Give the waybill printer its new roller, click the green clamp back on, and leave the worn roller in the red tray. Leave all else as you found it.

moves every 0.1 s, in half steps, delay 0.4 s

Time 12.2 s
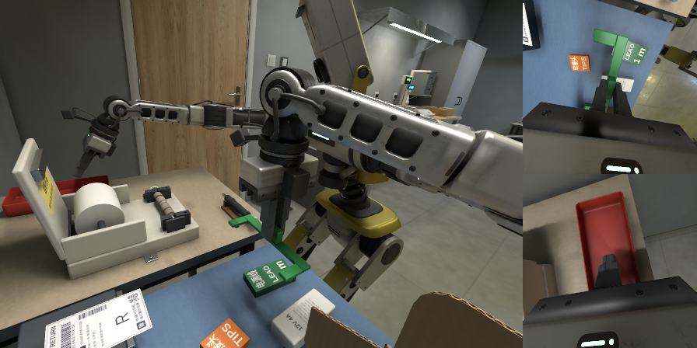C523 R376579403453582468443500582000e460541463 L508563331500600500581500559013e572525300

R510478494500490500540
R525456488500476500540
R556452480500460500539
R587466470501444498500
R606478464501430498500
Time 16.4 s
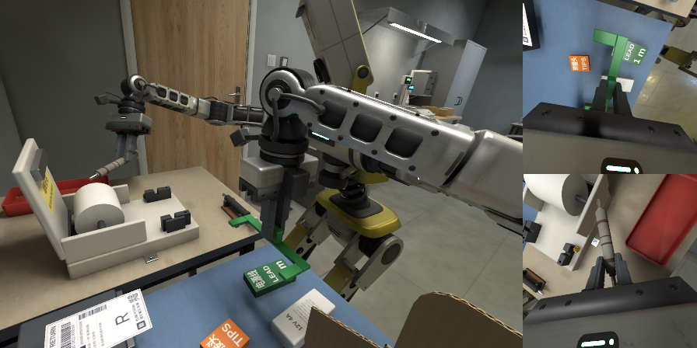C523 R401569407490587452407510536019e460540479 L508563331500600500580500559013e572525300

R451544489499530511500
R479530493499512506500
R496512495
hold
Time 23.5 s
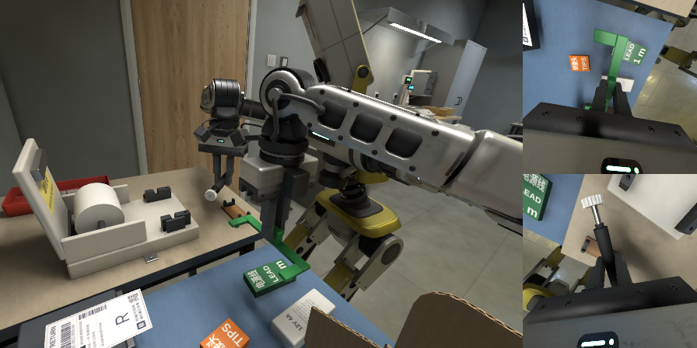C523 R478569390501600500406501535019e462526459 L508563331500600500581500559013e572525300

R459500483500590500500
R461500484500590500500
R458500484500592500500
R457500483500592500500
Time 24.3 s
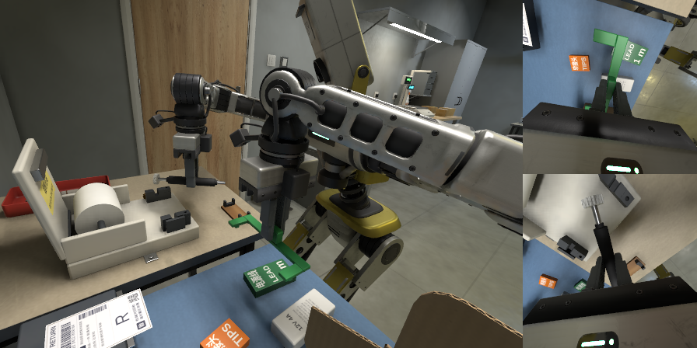C523 R459569382501600500523500597019e464524454 L508563331500600500581500559013e572525300

R463538484500552500500
R477538492500528500500
R492520498500512500500
hold
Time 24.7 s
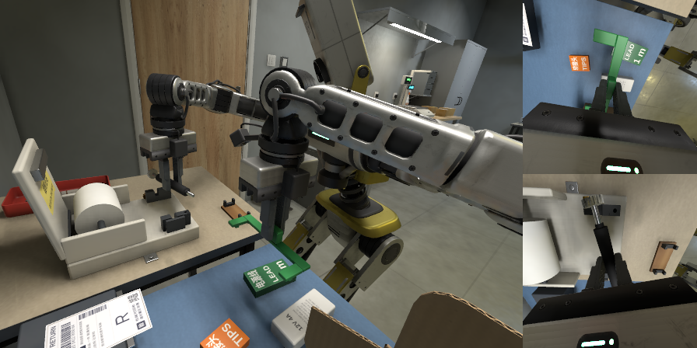C523 R449571378501600500572500570019e465524448 L508563331500600500580500559013e572525300

hold
hold
R501508498
R503518499501500503500
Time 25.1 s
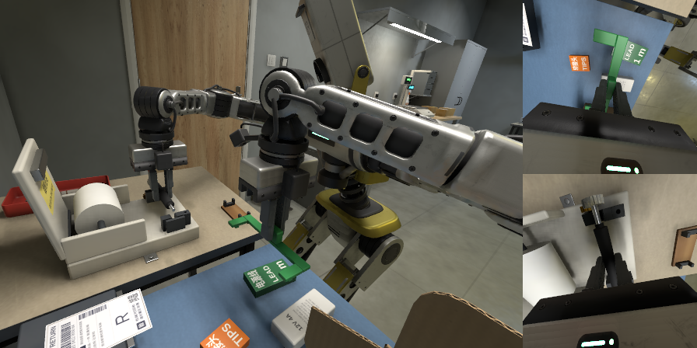C523 R446576377501600500580500560019e465527447 L508563331500600500581500559013e572525300

R503524499
R500522500
R500520500
R500516500
R500510500
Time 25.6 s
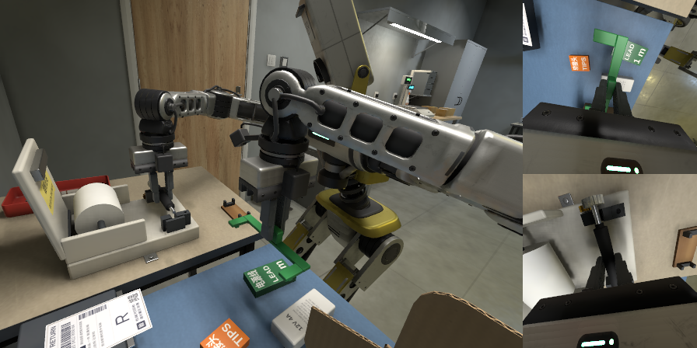C523 R447579377500600500580500560019e465528447 L508563331500600500581500559013e572525300

hold
R500500500500498500500
hold
hold
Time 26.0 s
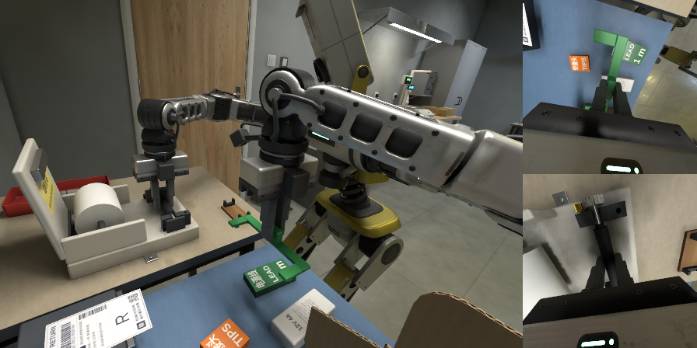C523 R447583377499600500580500560019e465530447 L508563331500600500581500559013e572525300

R500500500500500500526
hold
hold
hold
R500496500 L496500503
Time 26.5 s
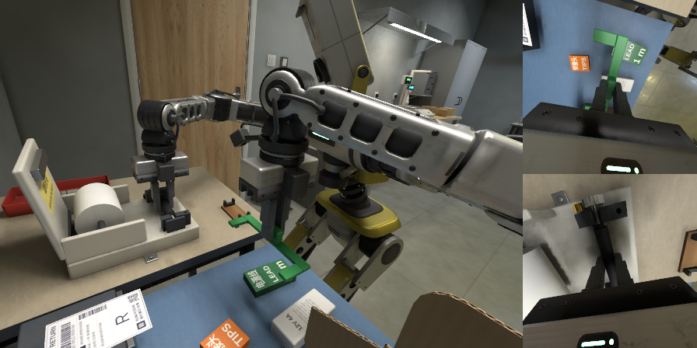C523 R447583377500600500580500560019e465530447 L508563331500600500581500559013e572525300

R500474500 L480500516
R498448504 L460498535
R486428517 L439498554
R471422537 L425498566e412476532
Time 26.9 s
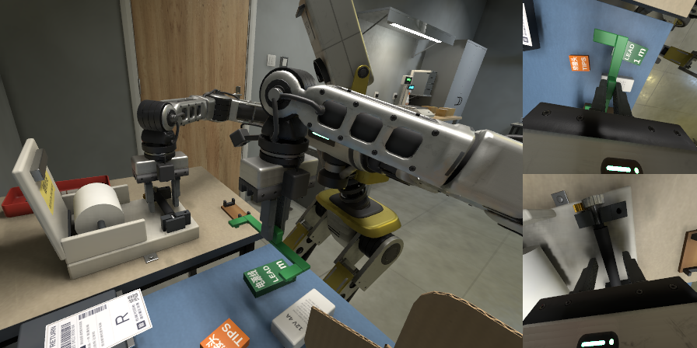C523 R447583377500600500580500560045e465530447 L508563331500600500581500559013e571525300

R452436560 L417498573
R436458577 L413496576
R428478586 L411498577
R426488590 L411498577
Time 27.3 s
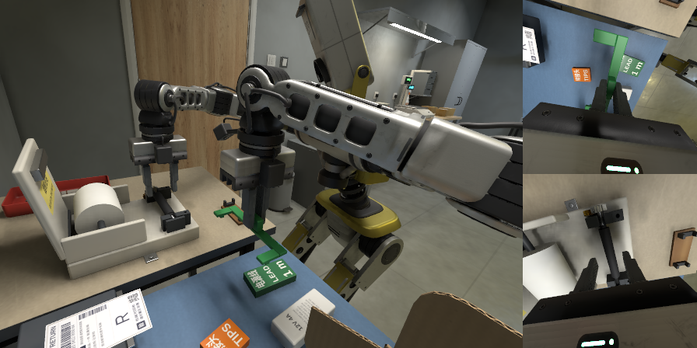C523 R444569381500600500580500560045e465523449 L496563341500600500581500559013e557521305

R426492590 L413498576e417488573
R426494590 L413498576e421490582
R427494588 L412498575e425496592
R429494585 L414504574e432504597
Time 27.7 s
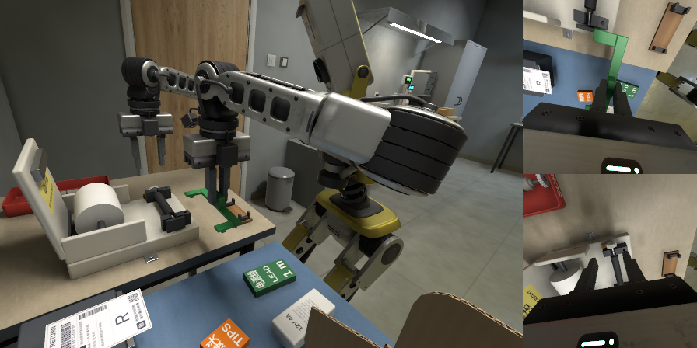C523 R429563398500600500580500560045e463521461 L478562358501600500581500559013e536519318

R440494572 L427522563e447512585
R453494557 L443538546
R473496533 L467546523
L489542508
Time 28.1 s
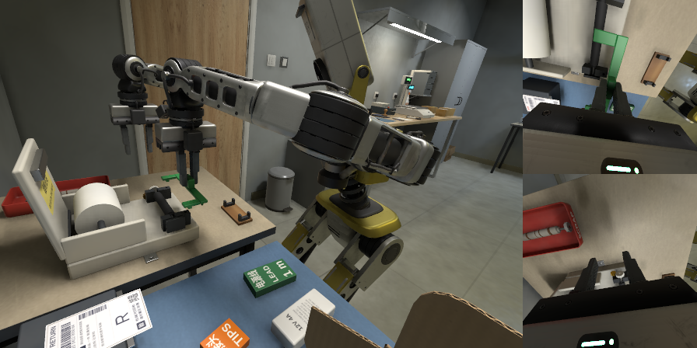C523 R414561417500600500580500560045e462522469 L459562375501600500580499559013e520518337

L500526500
hold
hold
hold
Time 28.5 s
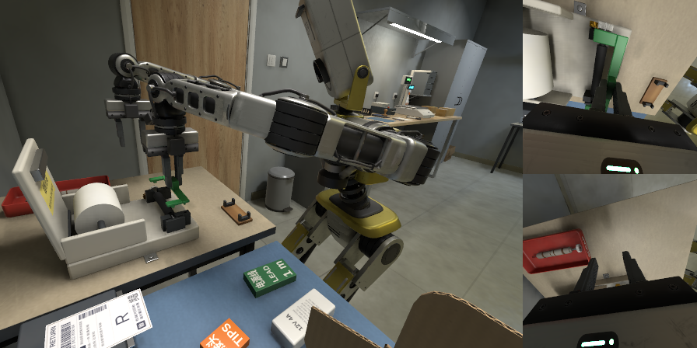C523 R407560425500600500580500560045e462521470 L451571381500600500581500559013e514523346

L501504498
L501508498
L501514498
L501516498
L500516500
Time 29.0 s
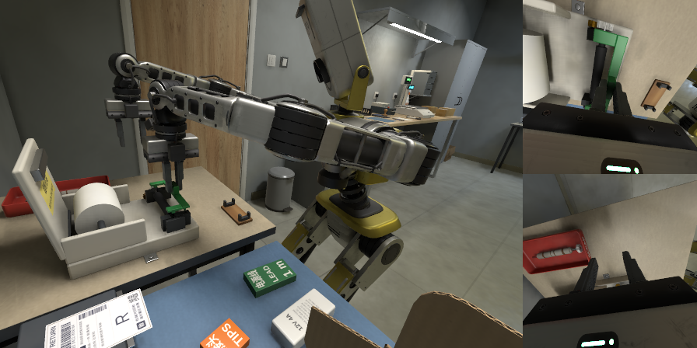C523 R407560425500600500580500560045e462521470 L452572381500600500580500559013e514523345

L500518500
L500522500
L500526500
hold
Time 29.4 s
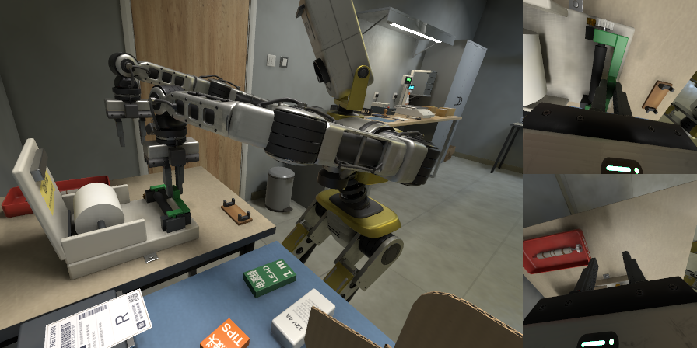C523 R407560425500600500580500560045e462521470 L452575381500600500581500559013e514525345

hold
L500512500
L500500500
L500498500
hold
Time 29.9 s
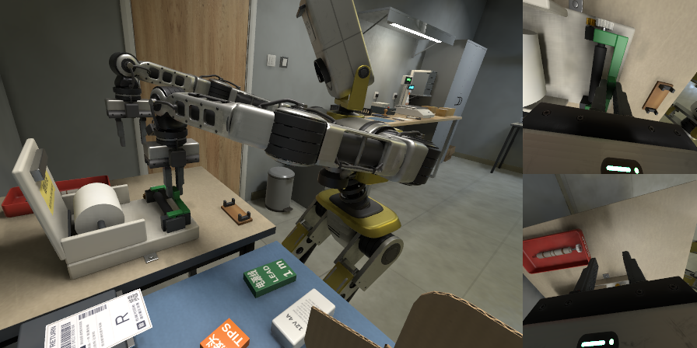C523 R408560425499600500580500560045e462521470 L452575381500600500580500559013e514525345

hold
hold
L500498500502500501537
hold
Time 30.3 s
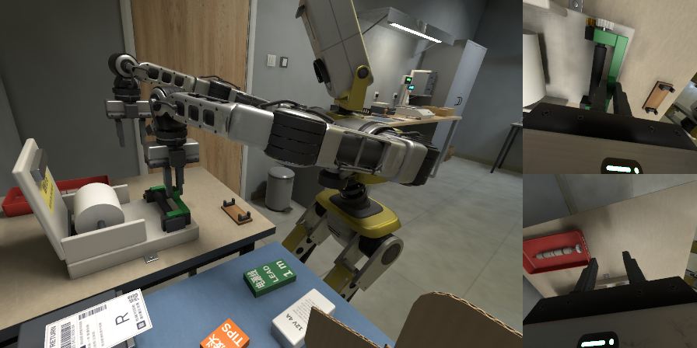C523 R407560425500600500580500560045e462522470 L452575381500600500580500559013e514525345

L501498498501500498500
hold
L500498500
L500478500
L502454501e506470506
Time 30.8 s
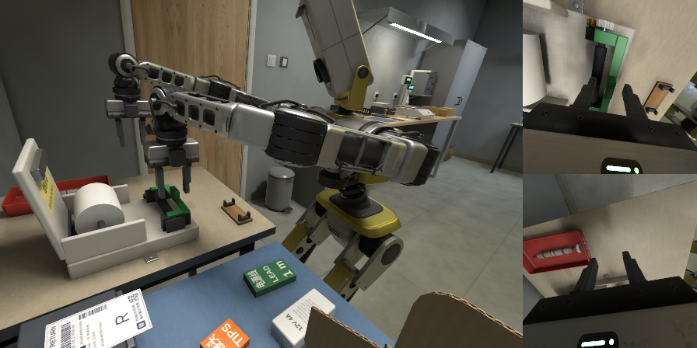C523 R407560425500600500580500560045e462521470 L452575381499600501580500559050e514525344

L511434497
L525424491
L546428482
L564436478
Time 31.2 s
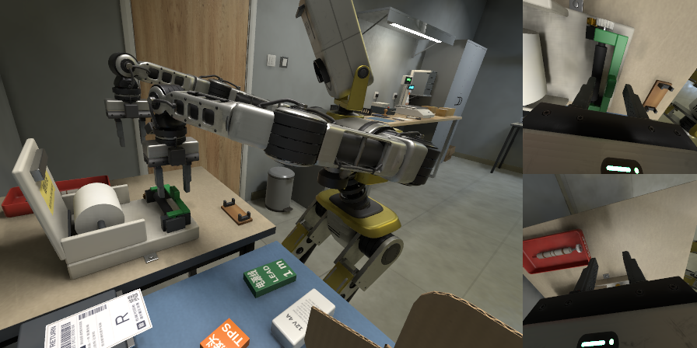C523 R407560425500600500580500560045e462521470 L452572381500600501580499559050e514522345

L566450474
L559464480
L533482489
L511494497
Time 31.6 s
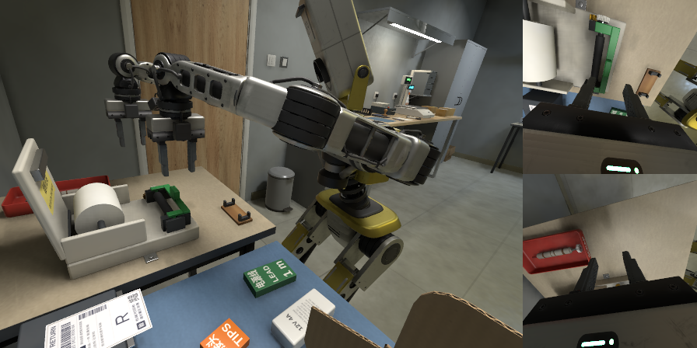C523 R407560425500600500580500560045e462521470 L459557378500600501580500559050e520515338

hold
L500500500
hold
hold
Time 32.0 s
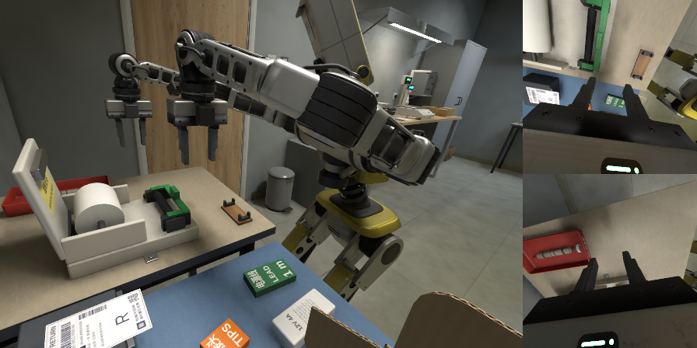C523 R407560425500600500580500560045e462521470 L469550375500600501581500559050e525512332

hold
hold
hold
hold
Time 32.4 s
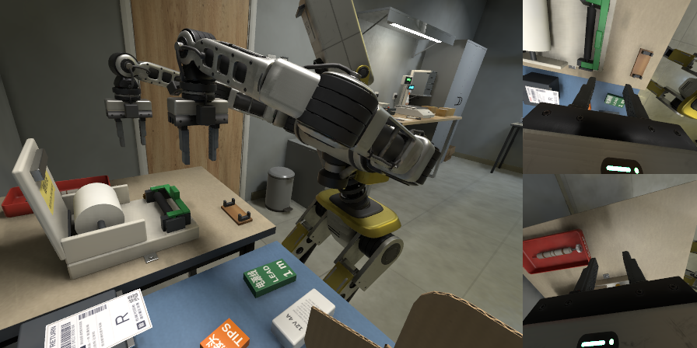C523 R407560425500600500580500560045e462521470 L469550375500600501581499559050e525512332

hold
hold
hold
hold
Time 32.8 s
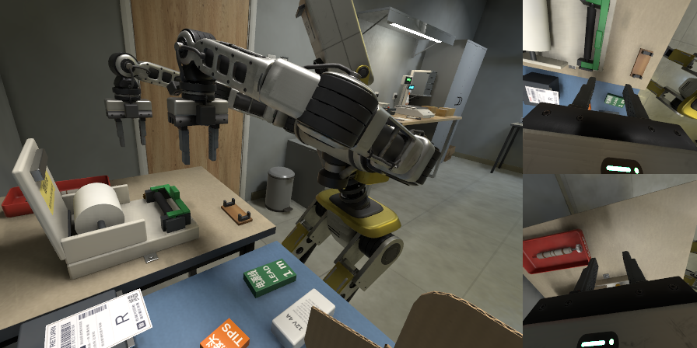C523 R407560425500600500580500560045e462521470 L469550375500600501580499559050e525512332

hold
hold
hold
hold
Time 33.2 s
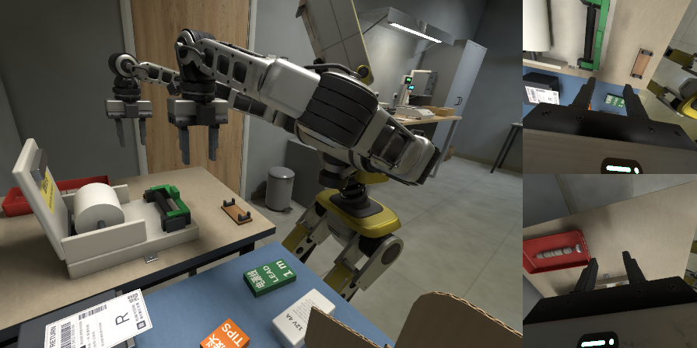C523 R407560425500600500580500560045e462521470 L469550375500600501580499559050e525512332

done
